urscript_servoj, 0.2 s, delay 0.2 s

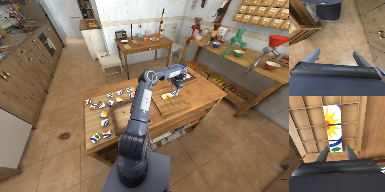R joints 92 48 -58 50 53 83 15, -157 -744 68, 0 0 -100, 54 -84 0, 56. L joints -22 10 -1 83 -19 94 21, 405 183 324, 0 0 -100, 0 100 0, 110. Torso joints 513. Base. Head -79 47. Camera -14 -81 666, 13 -67 -73, -98 -20 0
servoj([1.6014, 0.8307, -1.0060, 0.8739, 0.9175, 1.4403, 0.2571]) # right
rq_move(126) # right
servoj([-0.3831, 0.1723, -0.0173, 1.4509, -0.3231, 1.6449, 0.3623]) # left
rq_move(0) # left
set_torso([0.513])
set_base([0.000, 0.000, 0.0000])
set_head([-1.3731, 0.8197])

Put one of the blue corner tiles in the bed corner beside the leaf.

servoj([1.2481, 0.6985, -1.1042, 1.1394, 0.8221, 1.3445, 0.3464]) # right
